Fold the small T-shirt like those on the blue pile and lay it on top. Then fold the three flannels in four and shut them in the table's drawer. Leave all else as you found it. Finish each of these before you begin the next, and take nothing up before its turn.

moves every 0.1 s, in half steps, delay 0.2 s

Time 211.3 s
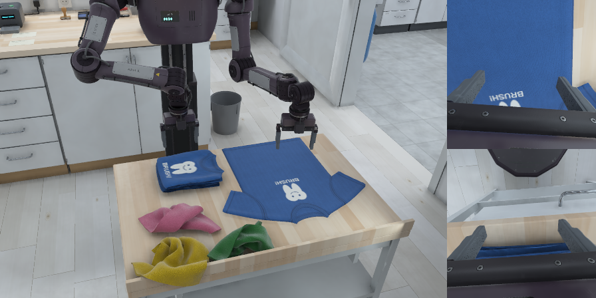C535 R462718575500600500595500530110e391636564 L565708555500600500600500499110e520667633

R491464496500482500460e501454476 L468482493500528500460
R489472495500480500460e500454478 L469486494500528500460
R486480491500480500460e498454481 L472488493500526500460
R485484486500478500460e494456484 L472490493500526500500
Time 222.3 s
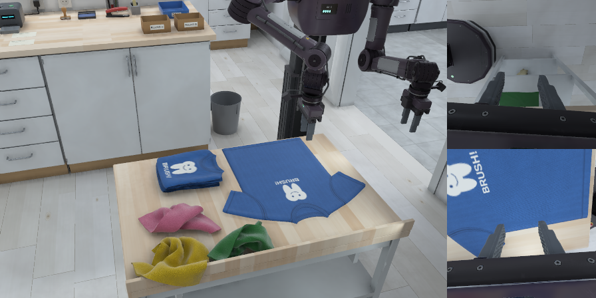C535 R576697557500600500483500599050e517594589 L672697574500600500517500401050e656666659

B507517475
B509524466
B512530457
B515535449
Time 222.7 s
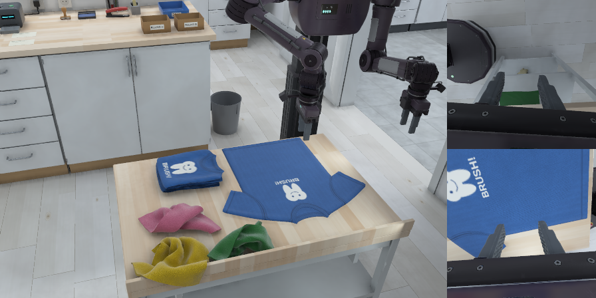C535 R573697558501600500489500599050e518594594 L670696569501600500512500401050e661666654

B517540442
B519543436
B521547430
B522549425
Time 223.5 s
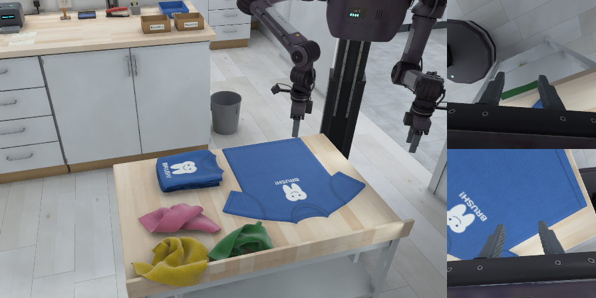C535 R566697563500600500528500596050e529594619 L660697537500600500473500404050e685666617

B523551424
B522549426
B520546430
B519543436
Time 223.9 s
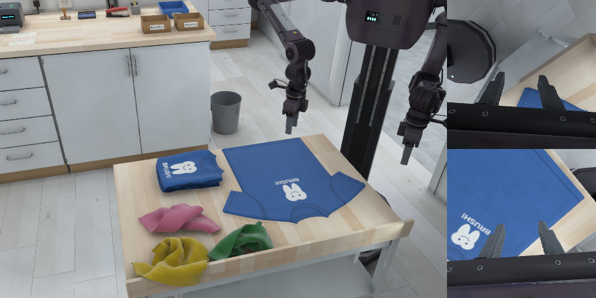C535 R563697567500600500547500588050e537594628 L649697521500600500453500412050e690666598

B517539443
B514534450
B511528458
B509522467
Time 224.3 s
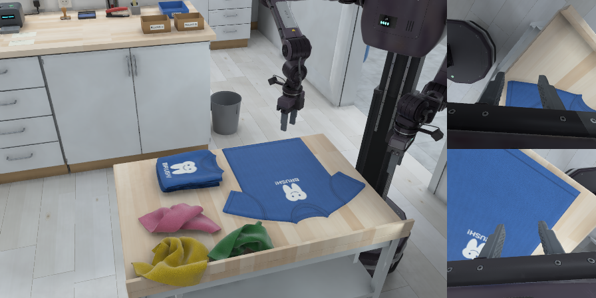C535 R561697572500600500565500576050e550594638 L635697509500600500435500424050e691666573

B506516476
B504510486
hold
hold
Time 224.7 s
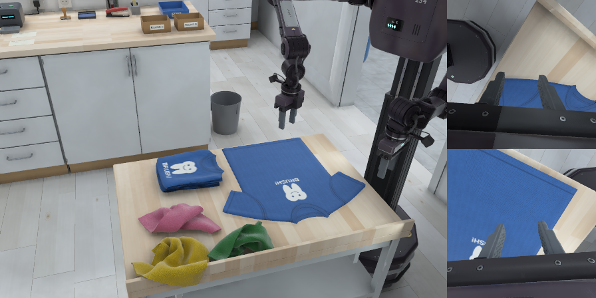C535 R560697574500600500572500569050e554594641 L628697504500600500428500430050e690666565

hold
hold
hold
hold
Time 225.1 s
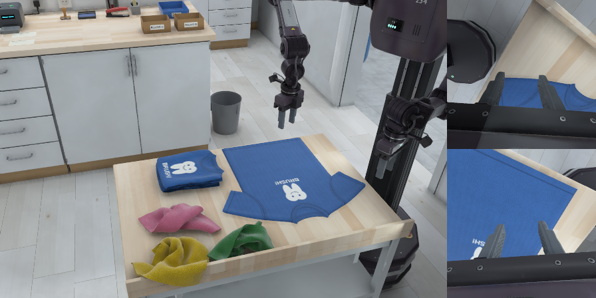C535 R560697574500600500572500569050e554594640 L628697504500600500428500430050e690666565

B500501498
B503506490
B507514476
B511523461
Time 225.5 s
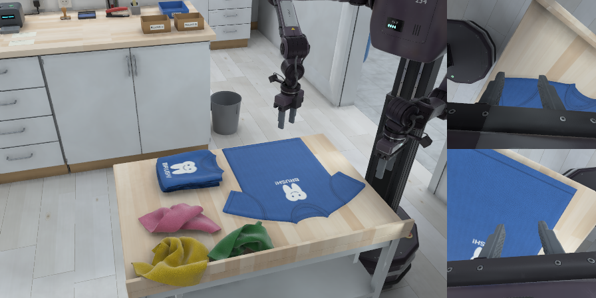C535 R560697574500600500572500569050e554594640 L628697504500600500428500431050e690666565

B515530448
B518536439
B520540432
B521541429
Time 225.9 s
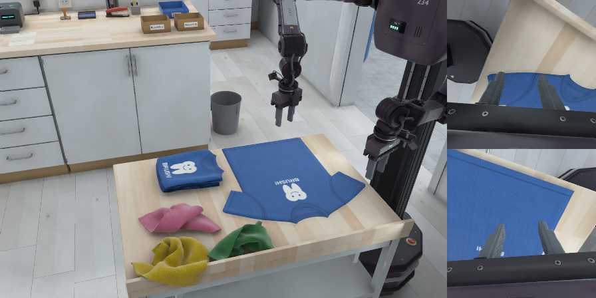C535 R558697579500600500581500559050e562594645 L616697501500600499419500441050e684666550

B521540429
B520538433
B518534440
B514529450
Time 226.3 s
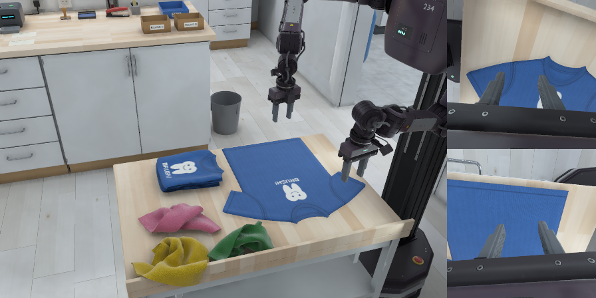C535 R557697585500600500590500543050e572594650 L599697497500600500410500457050e677666535

B510522462
B506513476
B503505491
hold
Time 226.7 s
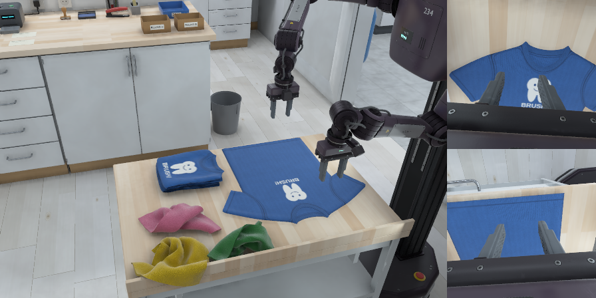C535 R556697591500600500596500528050e582594653 L584697497500600500404500472050e667666523

hold
hold
hold
hold
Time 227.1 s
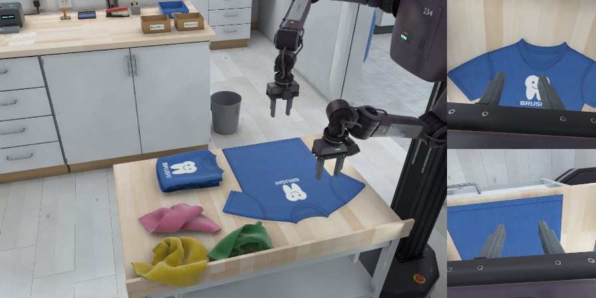C535 R556697592500600500596500526050e583593653 L582697498500600499404500473050e666666522

hold
hold
hold
R502500501 L502500501
